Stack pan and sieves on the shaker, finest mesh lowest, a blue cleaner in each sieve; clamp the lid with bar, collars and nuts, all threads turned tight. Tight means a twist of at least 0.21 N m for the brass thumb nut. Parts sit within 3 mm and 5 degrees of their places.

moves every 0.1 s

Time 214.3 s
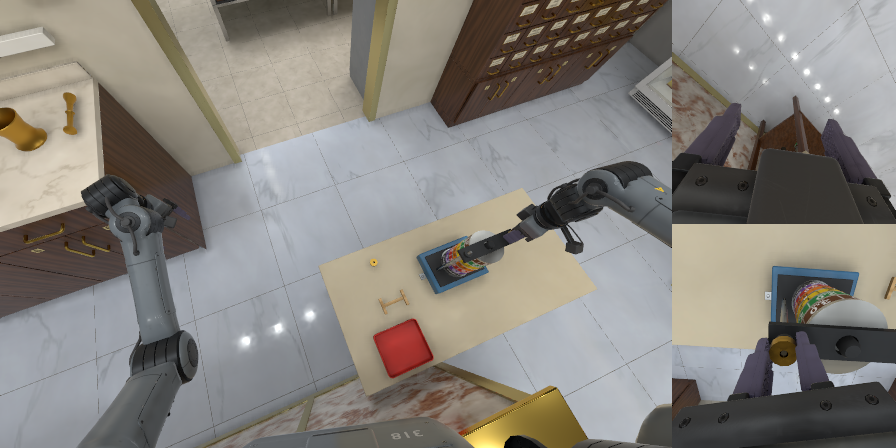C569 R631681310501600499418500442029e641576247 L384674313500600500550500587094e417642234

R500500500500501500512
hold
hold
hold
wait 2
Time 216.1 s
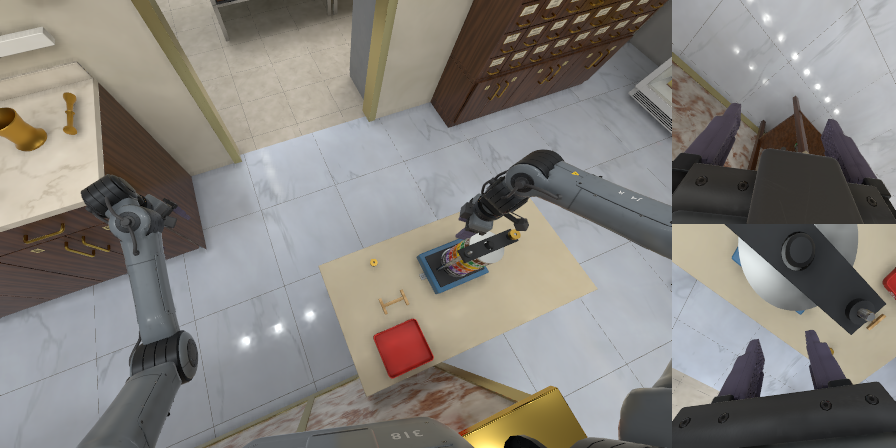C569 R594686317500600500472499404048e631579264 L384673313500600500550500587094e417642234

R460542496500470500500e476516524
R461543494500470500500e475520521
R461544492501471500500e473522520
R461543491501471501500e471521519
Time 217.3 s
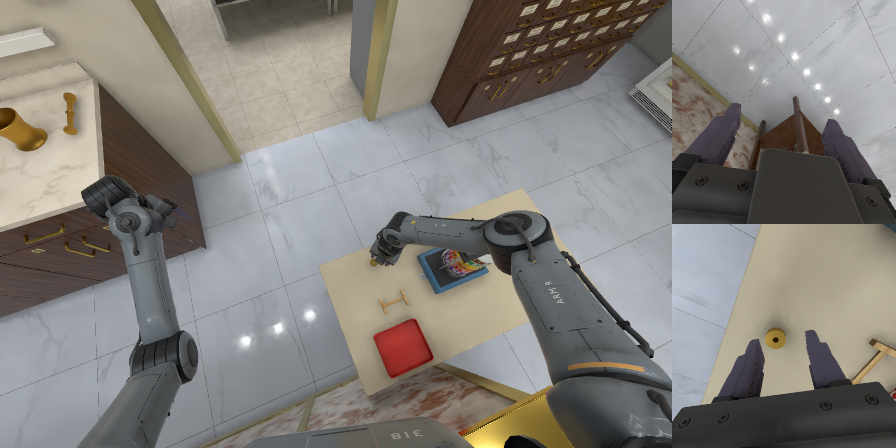C569 R541741307500600500586500449048e582611284 L384674313500600500550500587094e417642234

R483521497501488500500
R492514498500494500500
R497507500
hold
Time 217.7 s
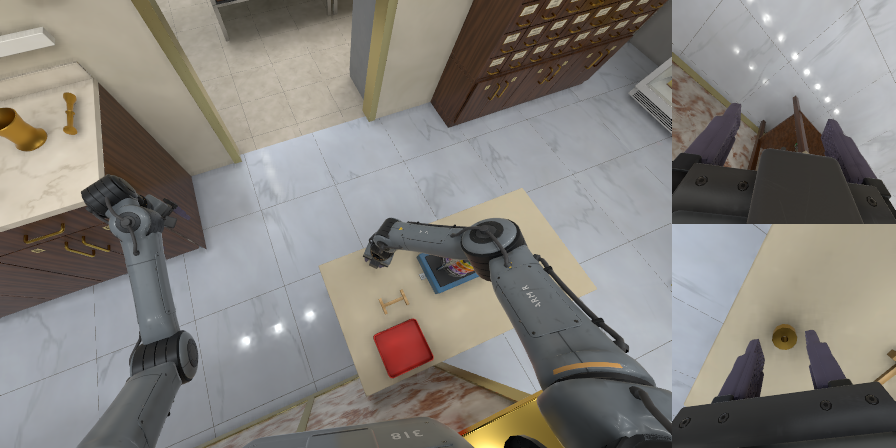C569 R537746306500600500590500457048e574616282 L384674313500600500550500587094e417642234

R500499500
hold
R500500500
R501505500
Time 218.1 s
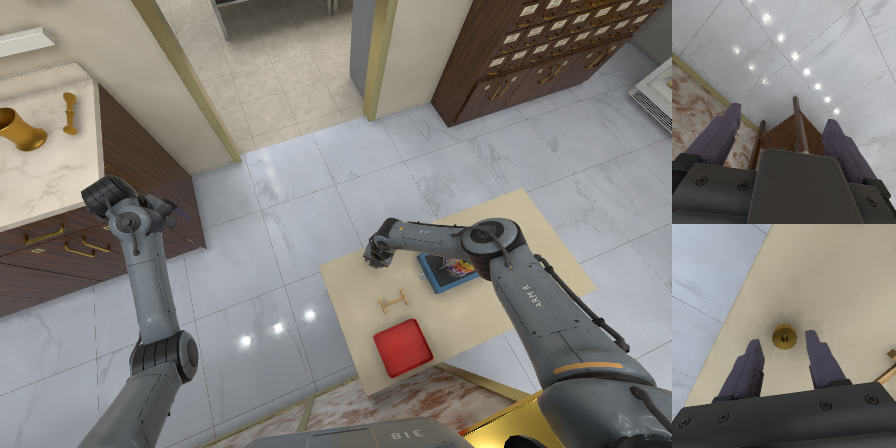C569 R537747306500600500590500457048e574616282 L384674313500600500550500587094e417642234

R501510500
R501513500
R501514501501500500460
R500510500501499500460
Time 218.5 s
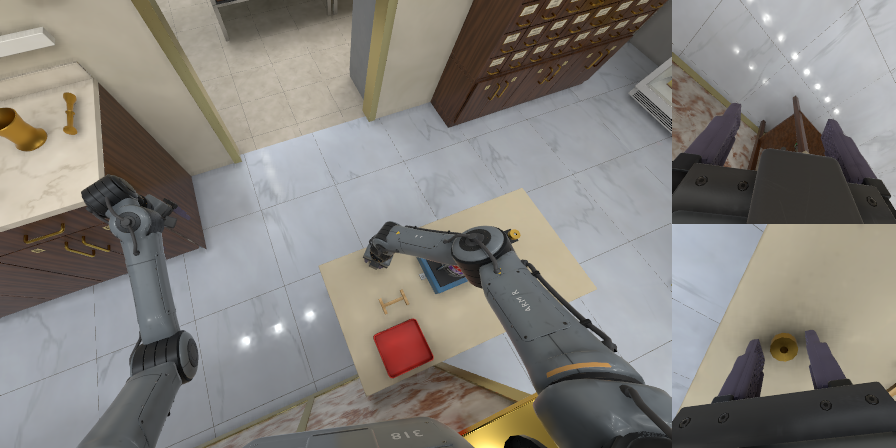C569 R538752307500600500590500457048e571620280 L384674313500600500550500587094e417642234

R500506500500500500460
hold
R500500500500500500460
R500500500500500500472
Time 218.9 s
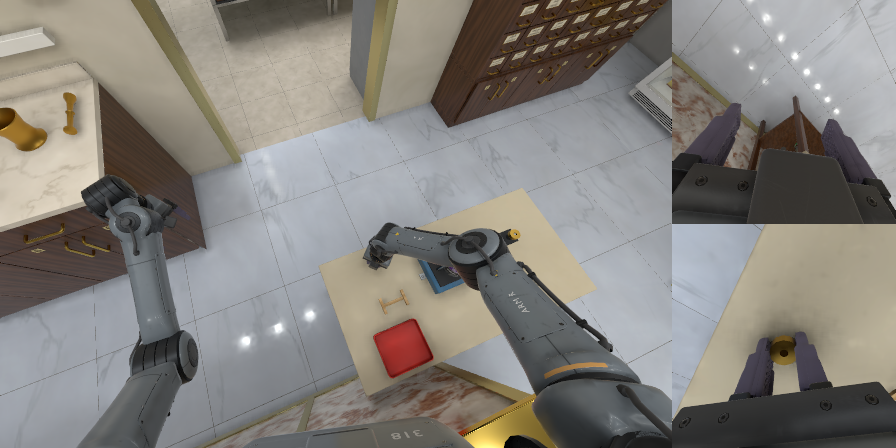C569 R538753306500600500590500457027e569621279 L384674313500600500550500587094e417642234

hold
hold
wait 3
R500494500
R501487500500498500500
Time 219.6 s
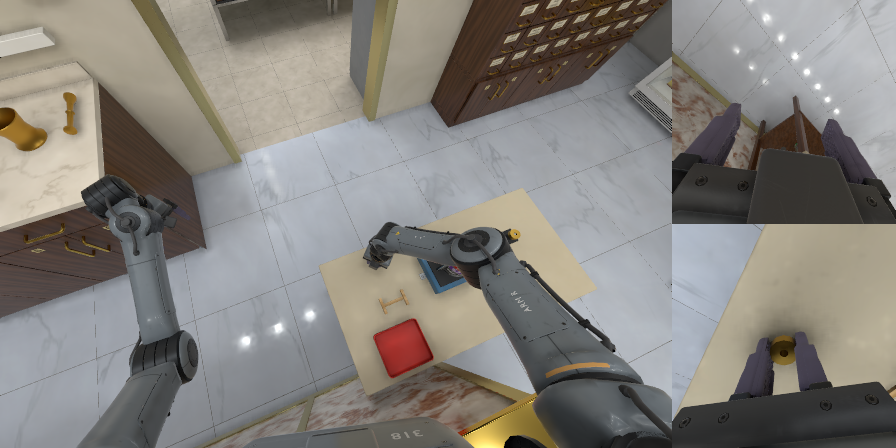C569 R537751306500600500590500457027e570621279 L384674313500600500550500587094e417642234

R507479500500494500500
R513472498500490500500e531480510
R521462498500483500500e539472511
R527455497499477500500
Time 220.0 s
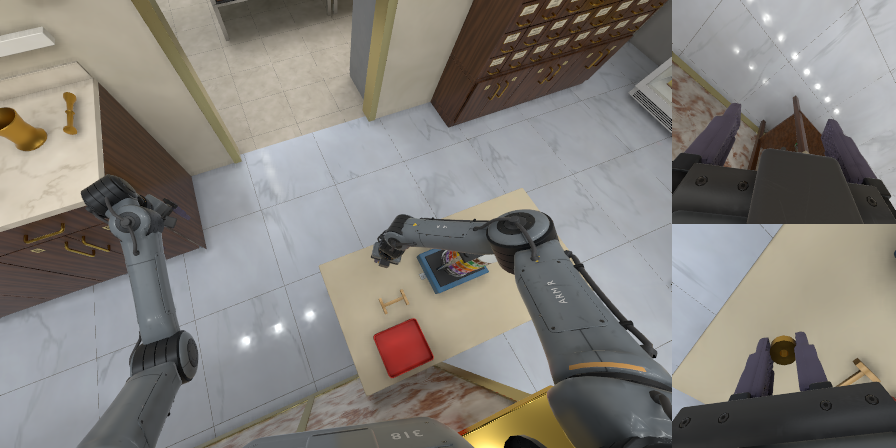C569 R544737306500600501597500477027e584610284 L384674313500600500550500587094e417642234

R532452497499474500500e545461505
R533452496499473500500e546463498
R534452495500473500500e544463494
R533451496500474500500e544465488
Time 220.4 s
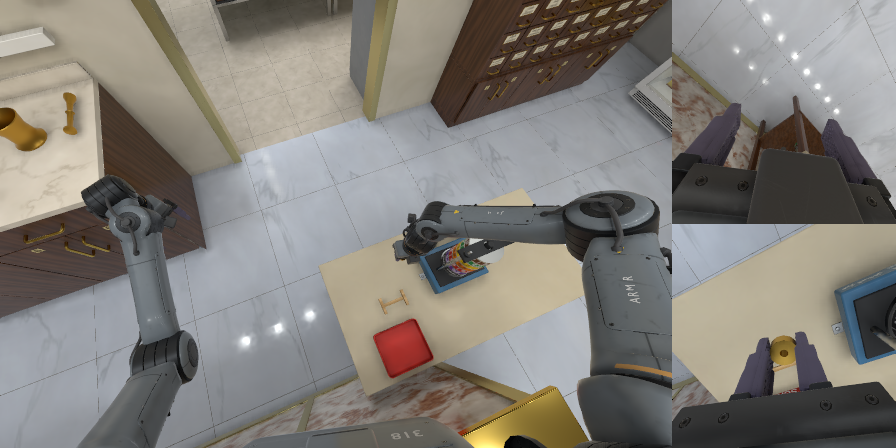C569 R559715304500600501598500518027e604593284 L384674313500600500550500587094e417642234

R532450496499474499500
R531449495499473499500
R531449495499473500500e538472474
R532452494499475500500e537477469
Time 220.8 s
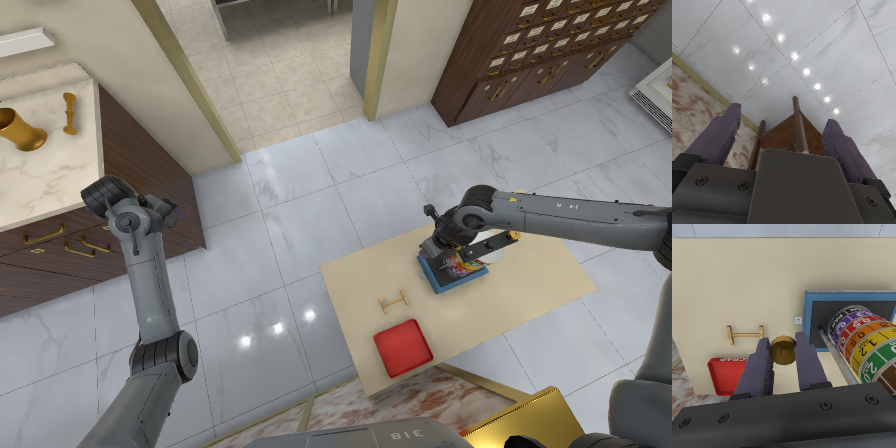C569 R573692302500600500583500556027e622578275 L384673313500600500550500587094e417642234

R531458494500478500500e530477471
R528463495500480500500e524480473
R529464495499479500500e523483471
R531464495499479500500e522486467
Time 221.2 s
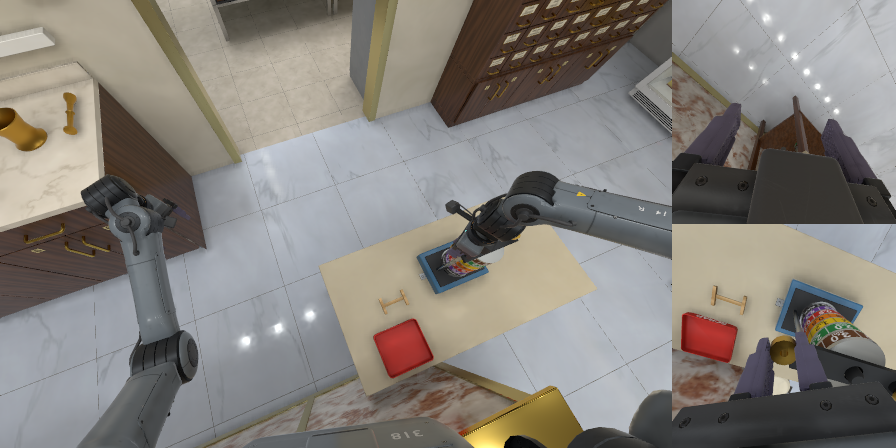C569 R586675299500600500560500580027e634569261 L384674313500600500550500587094e417642234

R529469495500481500500e518490468
R524475495500484499500
R516487497500489499500
R509497499500494500500
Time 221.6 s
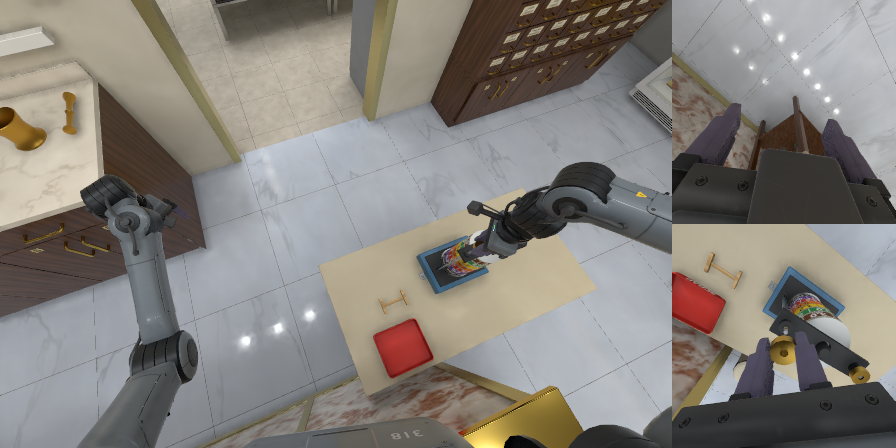C569 R595666297500600500542500591027e641566249 L384673313500600500550500587094e416642234

R505506499500497500500
R502510499
R500507500
hold
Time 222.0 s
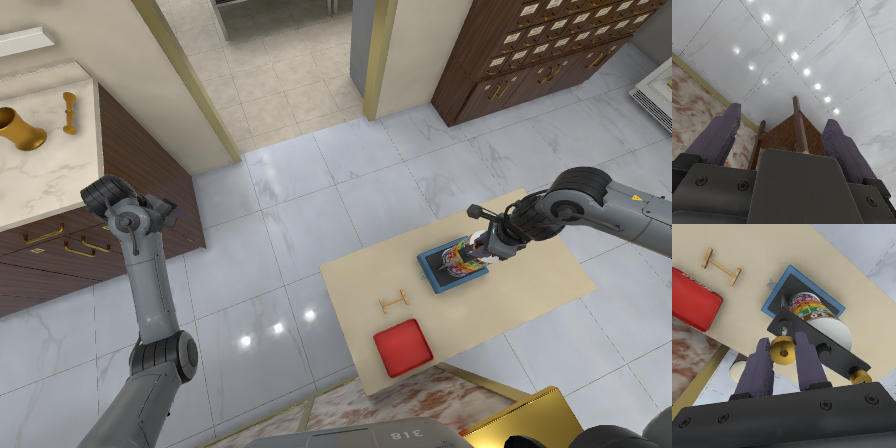C569 R596669297500600500540500592027e641566249 L384673313500600500550500587094e417642234

hold
R500500500
R500501500
R500503500
R500504500499500500500
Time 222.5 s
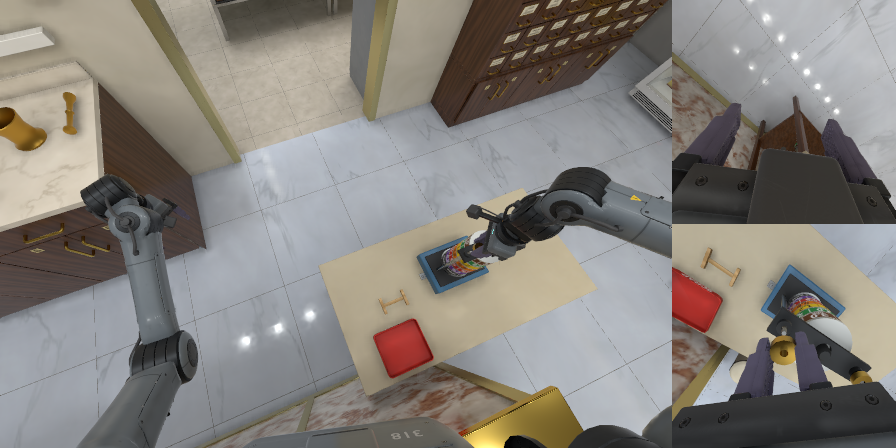C569 R596669297500600500540500591027e641567249 L384673313500600500550500587094e416642234

R500505500
R500505501
R499505500
R499505500
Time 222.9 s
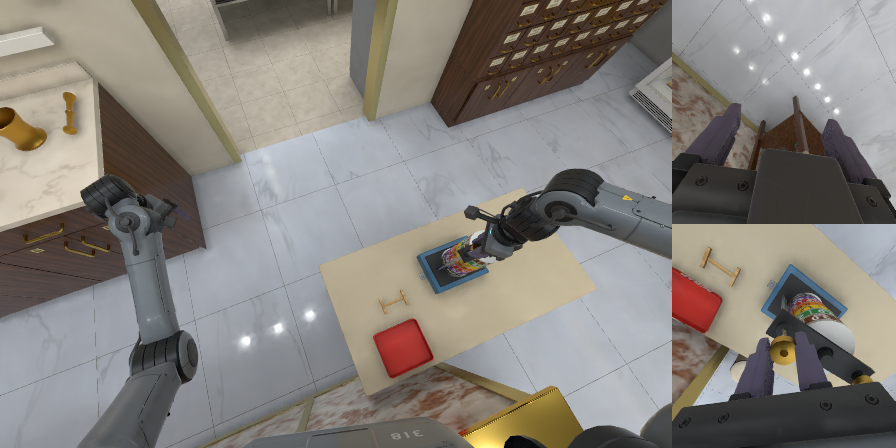C569 R596671297500600500540501591027e640567251 L384673313500600500550500587094e416642234

R500506500
R501506500
R500505500e500505500 Le500499500
R500505501
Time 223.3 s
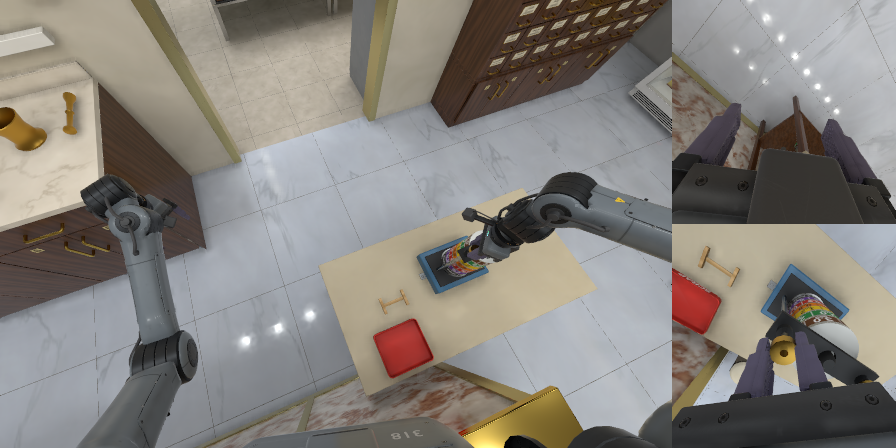C569 R596674297500600500541500591027e640568251 L384673313500600500550500587094e416642234

R500505500
R500505500
R500505500
R500505500
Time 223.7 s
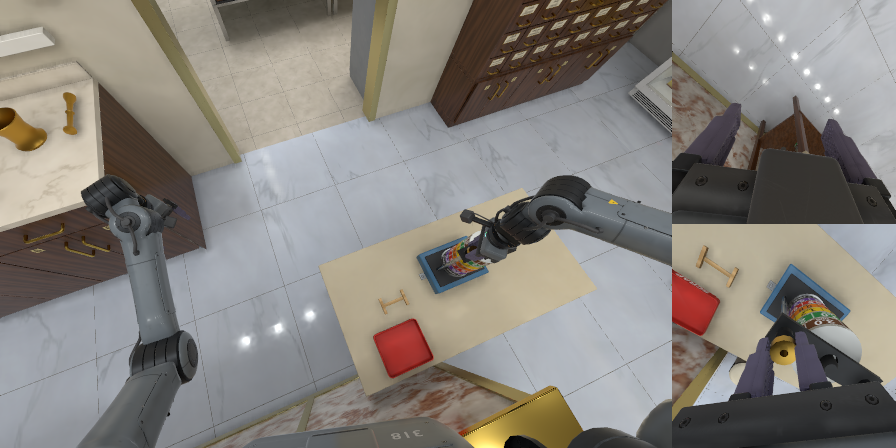C569 R596677297500600500540500591027e640570252 L384674313500600500550500587094e416642234

R500506500
R500506500
R500504500
hold
